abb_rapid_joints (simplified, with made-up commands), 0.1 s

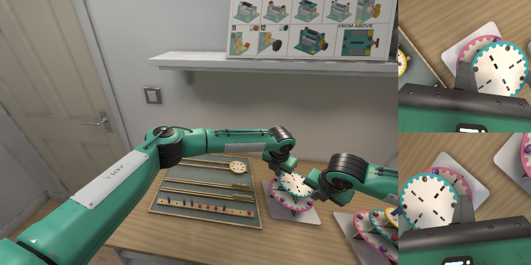R joints 88 67 -95 123 65 -82 -81, 533 -351 115, 31 -15 -94, -63 -77 -8, 0. L joints 87 -10 -93 64 82 -67 34, 625 -249 117, 19 -29 -94, -68 -73 9, 0. Torso joints 660. Base. Camera 143 11 610, 82 13 -55, 15 -99 0
T_ROB_R: MoveAbsJ [87.7,67.2,-95.1,123.1,64.9,-82.4,-81.1], v10, fine, tool0;
T_ROB_R: g_MoveTo 0.0;
T_ROB_L: MoveAbsJ [86.9,-9.6,-92.9,64.4,81.6,-67.2,33.8], v10, fine, tool0;
T_ROB_L: g_MoveTo 0.0;
Set_torso [659.6];
Set_base [0.0,0.0,0.0];

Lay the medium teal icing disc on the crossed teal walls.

T_ROB_R: MoveAbsJ [87.3,66.7,-95.1,122.9,64.2,-81.5,-81.4], v40, fine, tool0;
T_ROB_L: MoveAbsJ [86.2,-9.5,-92.8,64.9,81.5,-66.3,34.5], v60, fine, tool0;
T_ROB_L: g_MoveTo 0.5;
Set_base [0.1,0.2,0.0];
